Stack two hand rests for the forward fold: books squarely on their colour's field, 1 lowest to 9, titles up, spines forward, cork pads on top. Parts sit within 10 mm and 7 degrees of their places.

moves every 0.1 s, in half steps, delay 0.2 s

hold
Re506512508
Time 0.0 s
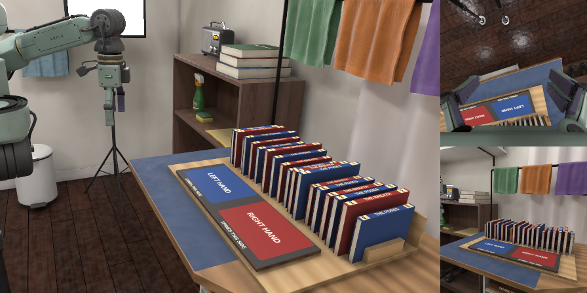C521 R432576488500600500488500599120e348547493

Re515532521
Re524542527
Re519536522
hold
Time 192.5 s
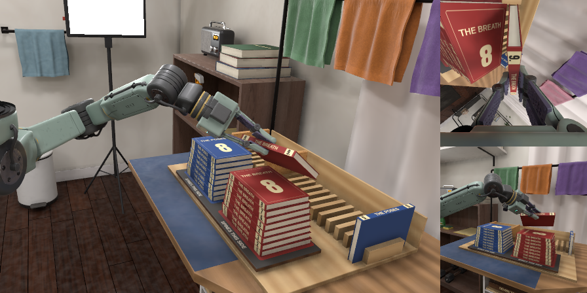C521 R527572439588546487547421540015e407581496

R485508494514518495500
R488506497509512496500
R494510498505506497500
R498514499
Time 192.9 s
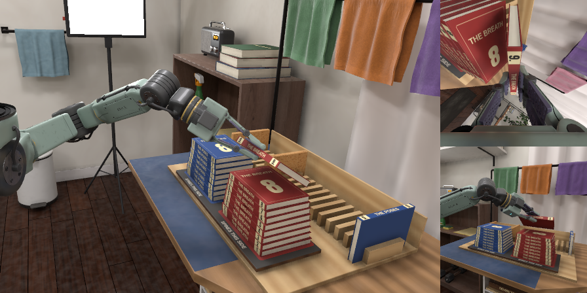C521 R523574437587545479549416525015e401583496

R500510500
hold
hold
hold
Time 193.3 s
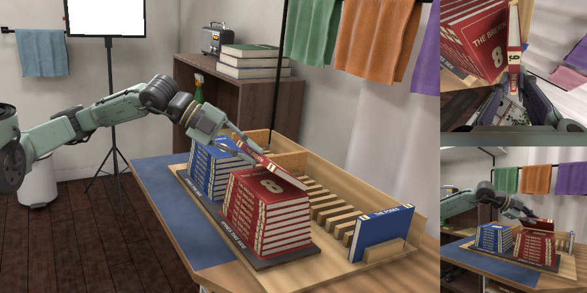C521 R523576437587544479549416524015e401585496

R500512500500502500500
R501524498500502500518
R502518499
R500506500
hold
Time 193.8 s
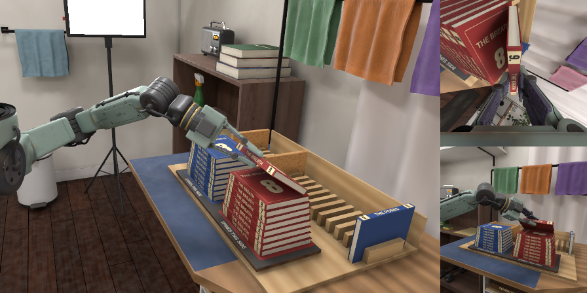C521 R523579437587545478549416523020e400588496

hold
R500500500
R500502500
R495510497497500505500
R489520495493500511500
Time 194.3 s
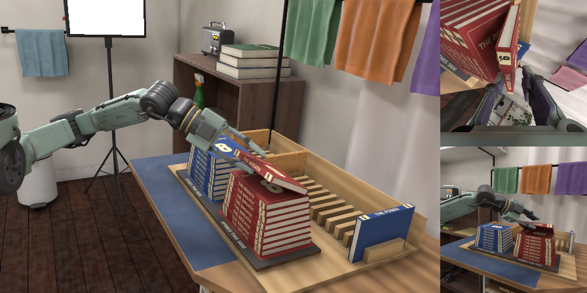C521 R523579437587545478549416523033e400588496

R487528494494500513500
R486530492495500511500
R478524490496500507500e484504500
R474520487e482504499
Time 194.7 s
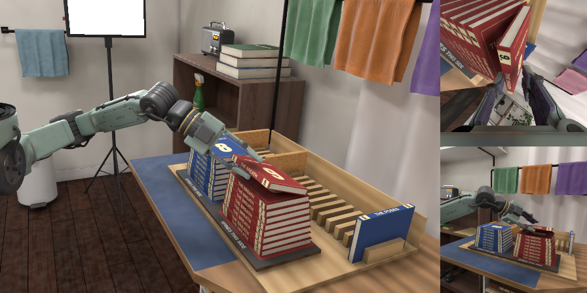C521 R521584436583550476555421526033e400589496

R479512484
R492508483
R512498495
R527492507
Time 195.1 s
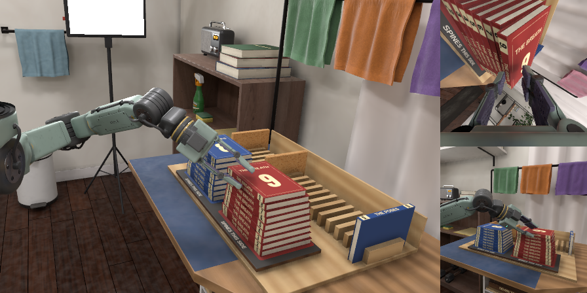C521 R516588433582551475556422528033e397590496

R517488507
R499484498
R496476491495492503500
R507472489488484507500
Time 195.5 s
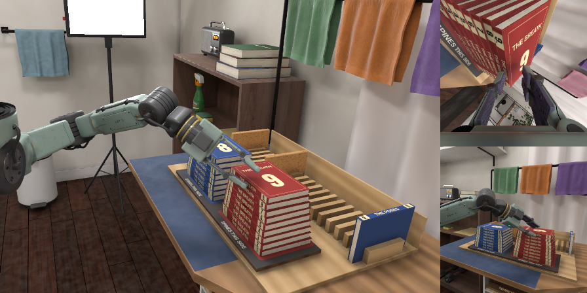C521 R520586433582551475557423528033e400588496

R523474490485478510500
R537476491483472510490
R546480489481470509500e565460490
R553480489481468508500
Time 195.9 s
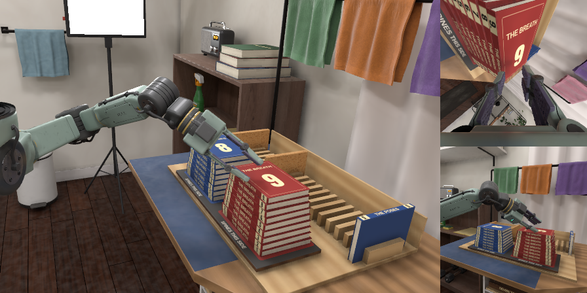C521 R522580431582554481557429541033e410581496

R556484490481466508500
R558490491480466507500
R562494492480466507500
R563496490482466506500
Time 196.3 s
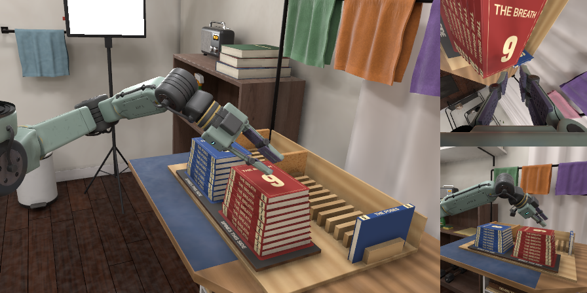C521 R534577429581558493548440564023e426574491

R561498489482466506500e567478466
R559502489482468506500e567478460
R558506491482466506500e565484457
R556508490482466506500e561490456
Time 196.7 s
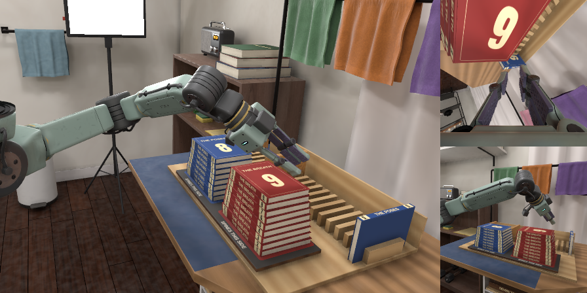C521 R548576427579562504532453582023e441569483

R557512488482468506500e557492455
R557516488482468506500
R559518487480466505500
R557520486480468505500
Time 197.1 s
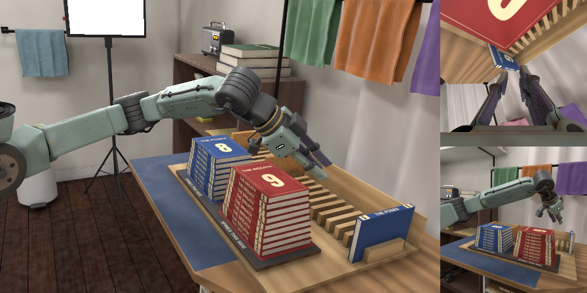C521 R560578425573567514513467593023e455567473

R557522486480468505500
R557524486481468508500
R557526486481468508500
R555524488480466505500
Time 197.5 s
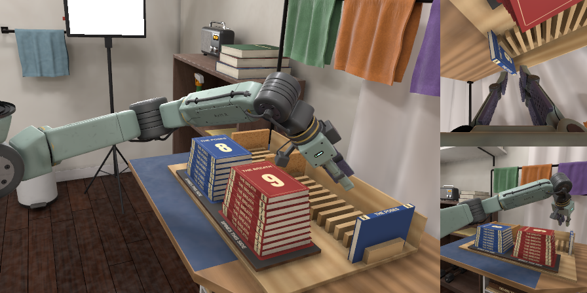C521 R573583422565573521490482598023e467568460

R549522488480468505500e536494433
R542520490482470504500
R533516494485476502500
R522512495489482501500
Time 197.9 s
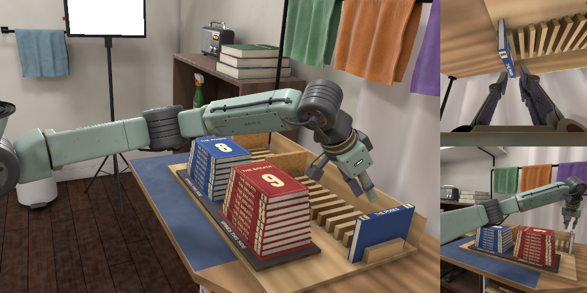C521 R584588419556580524467494594023e476567445

R513510499
R508510502498498499500
hold
R502502501
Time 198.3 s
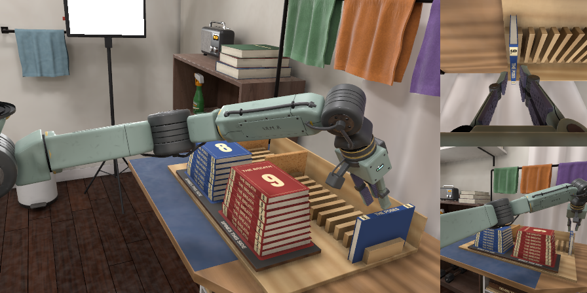C521 R588591419552582525457500590023e478567439

hold
hold
R506510502
R513522506
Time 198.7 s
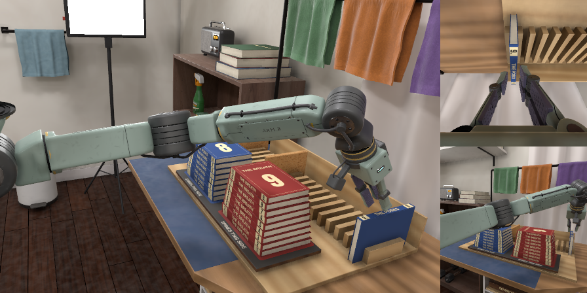C521 R589591419552582525457500590023e478567439

R524538511
R529546514
R524538512
R515522506
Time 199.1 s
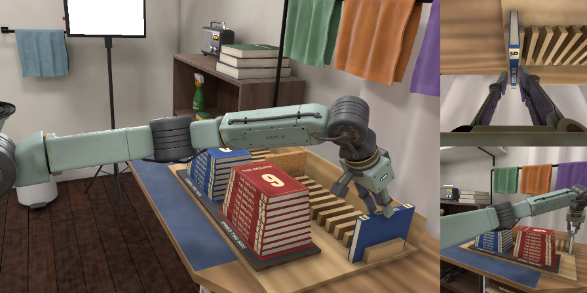C521 R593599421552582525457500590023e479570436

R507510504
hold
hold
R500498500500500500484
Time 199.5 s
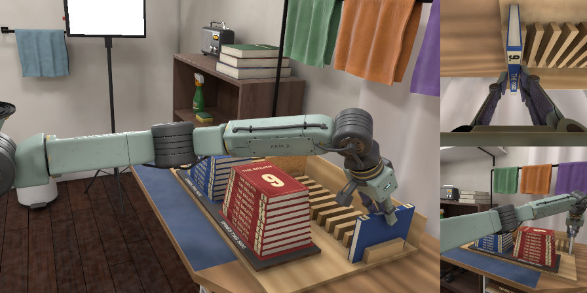C521 R595602422552582525457500590023e480572435

hold
hold
hold
hold
hold
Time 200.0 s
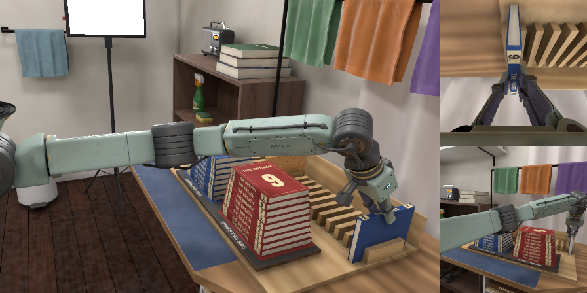C521 R595602422552582525457500590015e480572435

hold
R498490499
R498478499
R497458497
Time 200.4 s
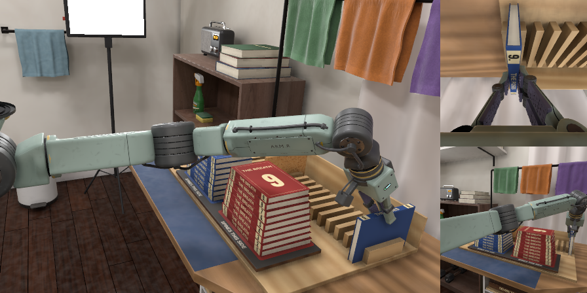C521 R595602422552582525457500590015e480571435

R491444496e499466498
R484432492e496460501
R476426489e495460505
R467422483
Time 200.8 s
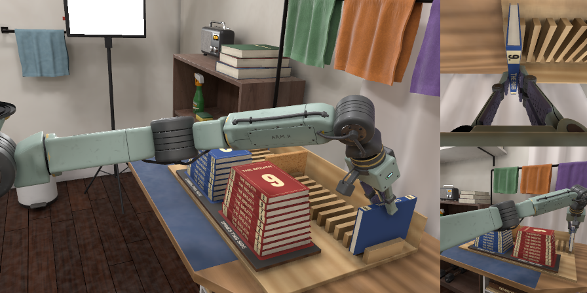C521 R594592421552582525457500590015e480565434

R460424485502500499500
R458436501507508498500
R456446519511516497500
R454460542516522494500
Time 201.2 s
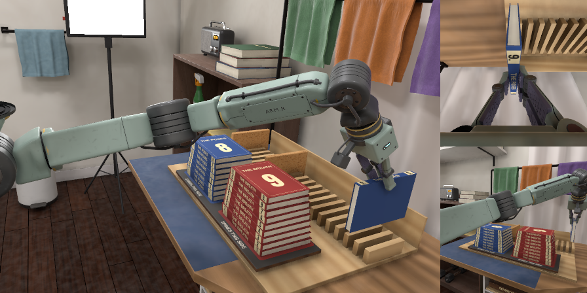C521 R587576418553581525458499591015e477559439

R451468551520528493500e454496589
R449474561522530494500
R446480562522530494500
R446484564522532494500
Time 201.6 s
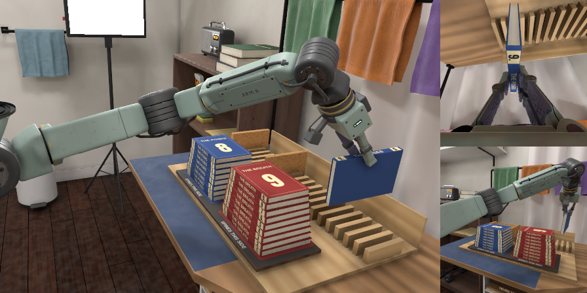C521 R576567427561575526474488596015e467558457

R443486568522530494500e426510584
R442488563522528494500
R439490558522528494500
R440494555520528493500
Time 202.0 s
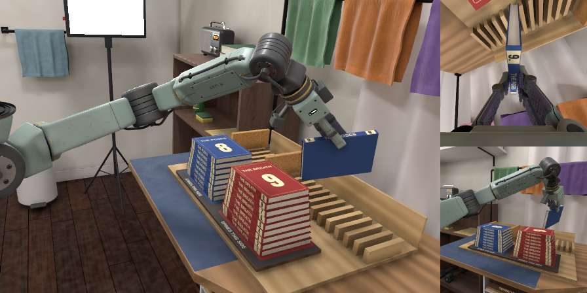C521 R564564441571567523495473596015e451561475

R438496554520528495500e414522558
R435500551520528495500
R433502549518526494500
R432506546516524494500
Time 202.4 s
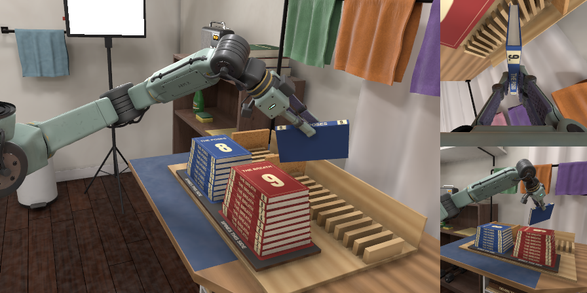C521 R551563452578560517513458590015e433567488

R432510546518526496500
R430510548518526494500e406538529
R431512548518526494500
R430514552518526494500
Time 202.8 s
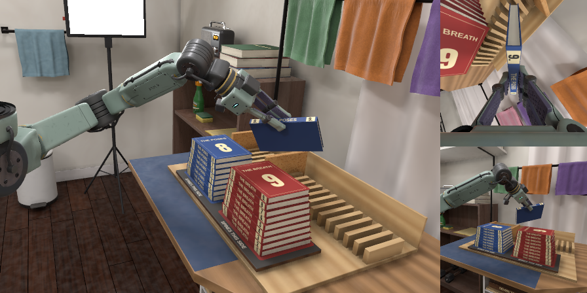C521 R536564462583555509527445579015e413576495

R428516553520528493500
R427518555520530493500
R426518559522532494500e411554491
R428518560523532492500
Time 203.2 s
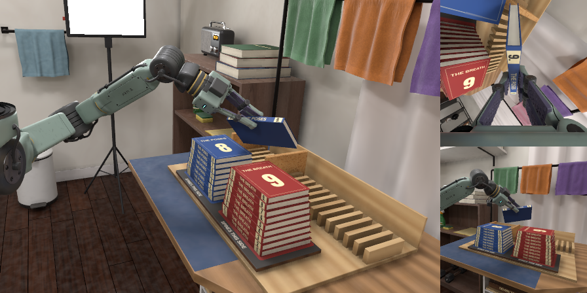C521 R520567473587550499539433563015e393589496

R428518560523530492500
R436518555522530494500
R444516549522530494500
R457512536518524494500
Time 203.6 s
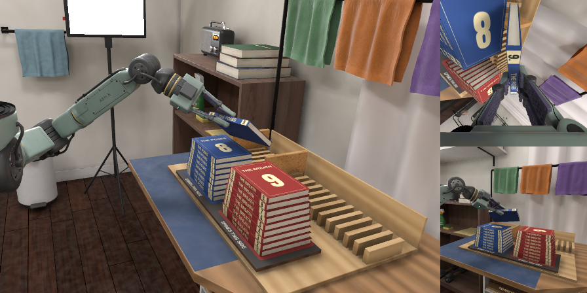C521 R504571486588546487547422541015e378600492

R471510525514516495500e486516492
R484512514507510498500e489508495
R497516503
R502512499
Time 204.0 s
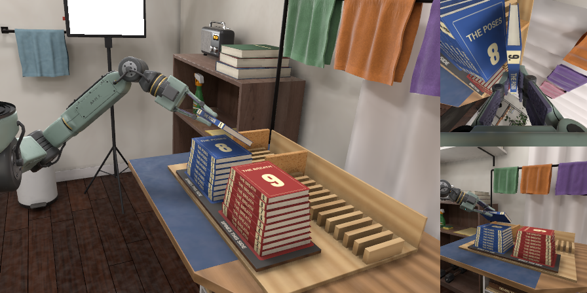C521 R496574493587544479549416524015e375605490

hold
hold
R500510500
R501524498500500500518
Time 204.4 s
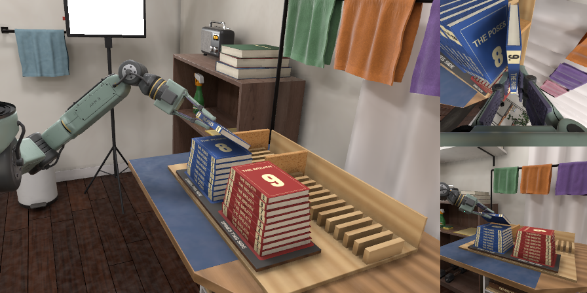C521 R496576493587545478549416524015e375606490

R501520498
hold
hold
hold
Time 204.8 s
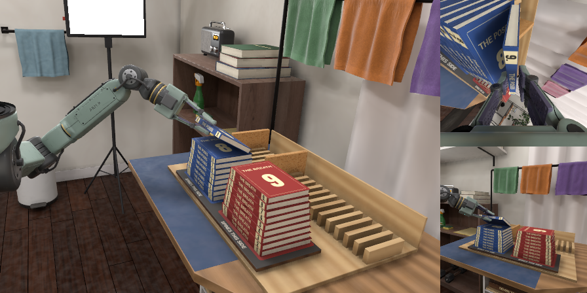C521 R496579493587545478549416524027e375609489

hold
R500502500
R494510498497500505500
R489520495496500509500
R487528494495500511500
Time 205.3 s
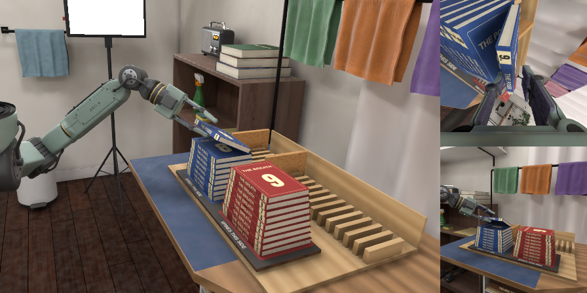C521 R496580493587545478549416524033e374609489

R485530494495500511500
R480524491496500507500
R475518485e476510489
R479512484499500502500
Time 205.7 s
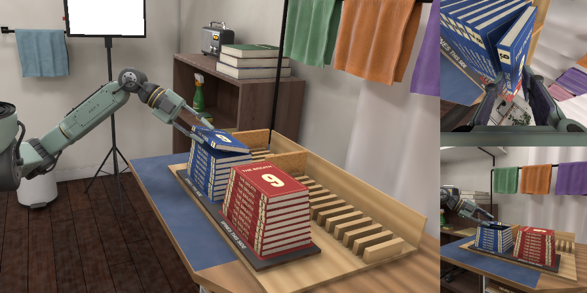C521 R493586492583551476556422527033e372610487

R490506485
R511500497
R527494507
R517488505
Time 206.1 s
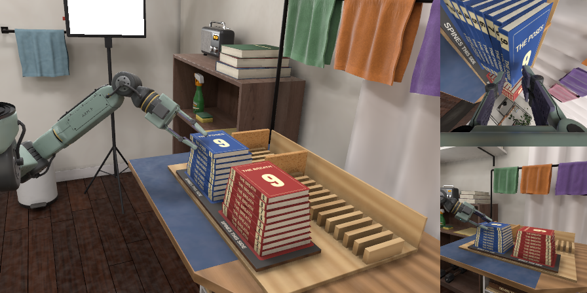C521 R489588489582551476556422528033e370611486

R499484498
R493478496496494501500
R501476498491486504500
R512476501488480507500
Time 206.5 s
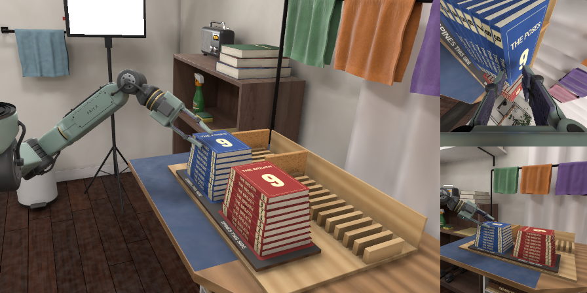C521 R492585489582551476557422528033e372608488

R520478503485476509490e504456516
R529482508485472509500e508452517
R537486508483470510500e518456517
R543488509481468509500e533458517
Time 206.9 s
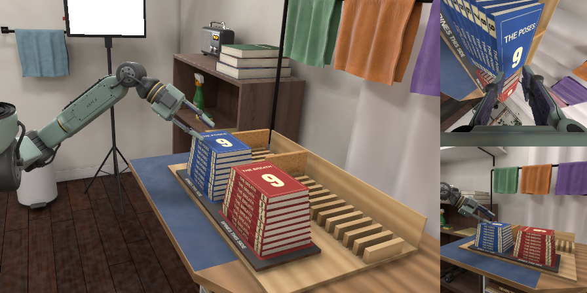C521 R495580490583554484555429544031e373600491

R544490512483466510500
R548494513483466510500
R550498513483468510500
R552500514481466509500
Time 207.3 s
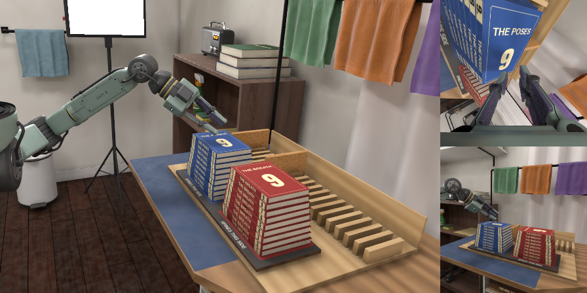C521 R504578492581559496547440565023e381590495

R552502514481466509500e547458508
R550506513483468510500
R550508513483468510500
R550510513483466510500
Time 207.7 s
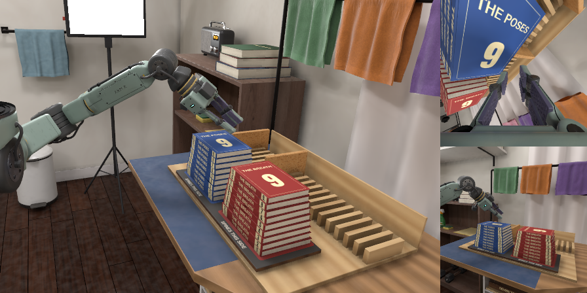C521 R516578495576565506532455583023e392581497

R552512514483466510500
R550514513483468510500
R551516511481468509500e563470490
R549516511481466509500
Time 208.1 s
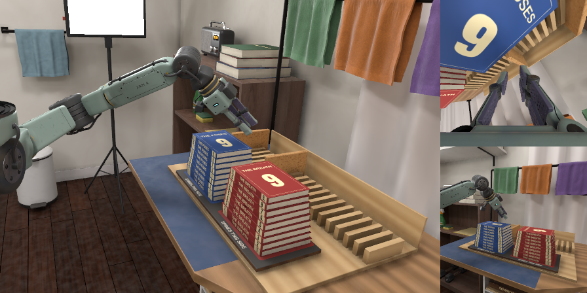C521 R527580498567572514514469594023e407575496

R547518510483466510500
R547518510483466510500
R545522510483468510500
R541522509483468510500
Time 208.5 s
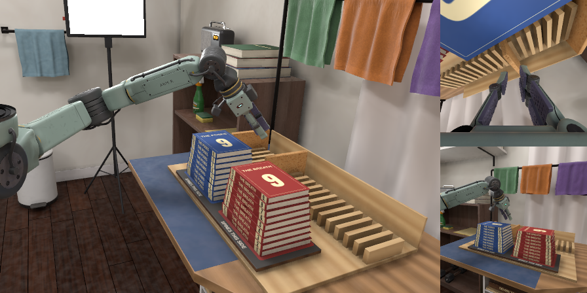C521 R537584500557580519492483598023e421570493

R537520508483468510500
R531516506483470508500
R526514505486474507500e545482477
R519512505490480506500e536484481
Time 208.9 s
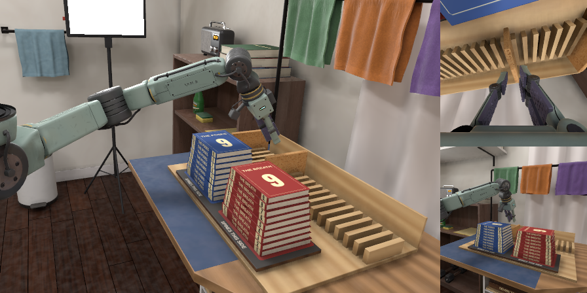C521 R546589502546587520469495595023e435568487

R514508504493486504500
R508510502
R506508502500498500500
R504506501
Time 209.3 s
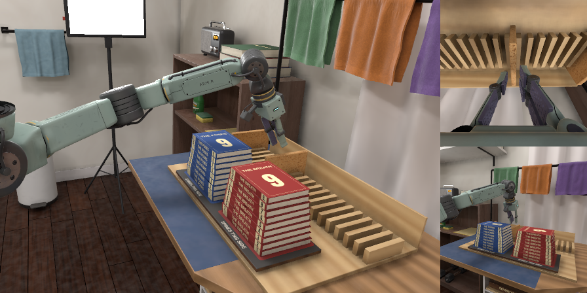C521 R550592503539590519457500590023e441566483

hold
hold
hold
R503510503
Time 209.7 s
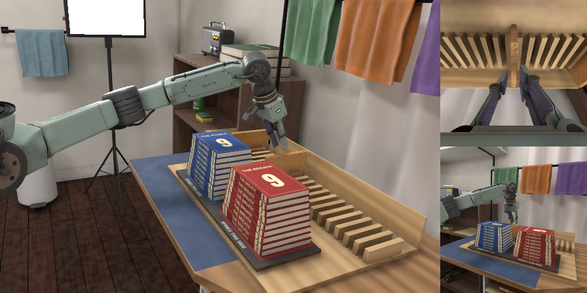C521 R551592503540590519457500590023e441566483

R509524504
R518542509
R524552511
R518542509
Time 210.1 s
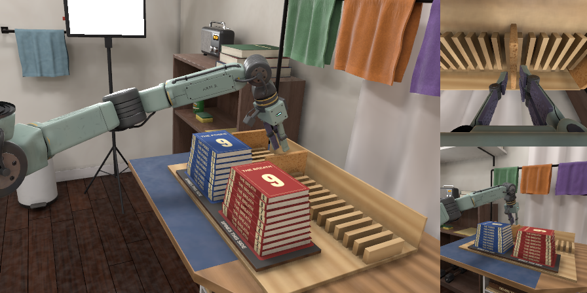C521 R553597505539590519456500590023e443569483

R511524505
hold
hold
R500500500500500500484
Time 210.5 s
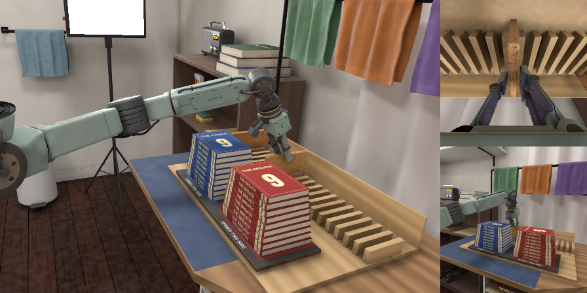C521 R555604506539590519456500590023e445572481

hold
hold
hold
hold
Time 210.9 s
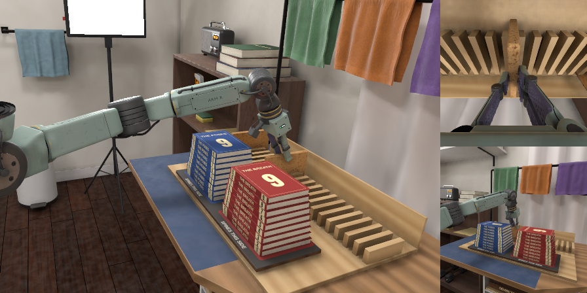C521 R555604506539590519456500590015e445572481

hold
R500498500
R500490500
R499478498
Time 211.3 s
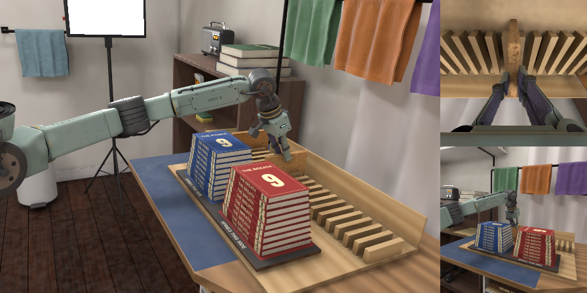C521 R555604506539590519457500590014e445572481

R497460497
R493446496e499468498
R483434493e489464501
R476426489e482462504
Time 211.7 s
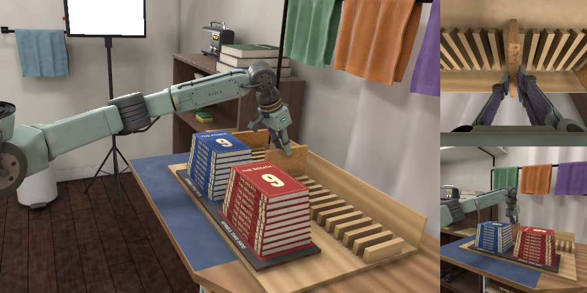C521 R555596505540590519457500590014e445568481

R469422486e482462506
R464426480500502500500e473464509
R465438474507508498500
R475454471511516497500
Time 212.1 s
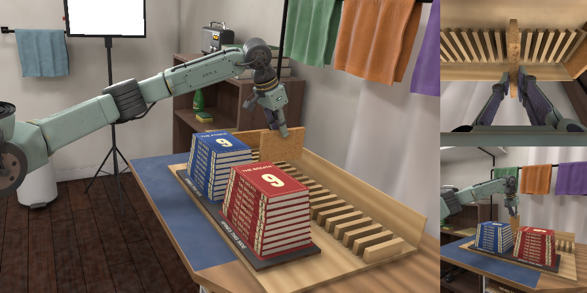C521 R548580502540590519457500590014e440559482

R484466465516524496500
R489474462520528493500
R492476461523530492500
R494478459521530491500
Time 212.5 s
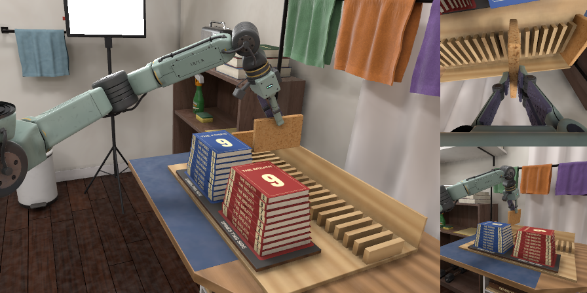C521 R544571495547585523472490595014e434558486

R495480457520530493500
R495480457520530493500
R493480457520530493500e475496510
R488482458520528493500
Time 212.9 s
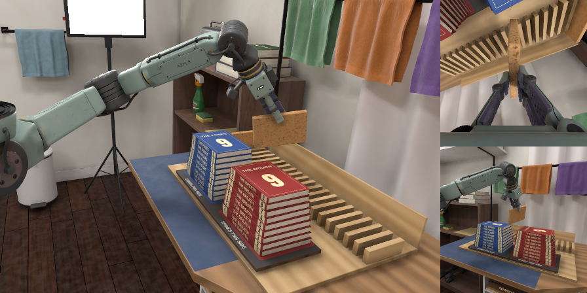C521 R543567486557578525492475596014e428558488

R485482457520528493500
R482486458520528495500
R481490456520528495500
R481496456518526494500
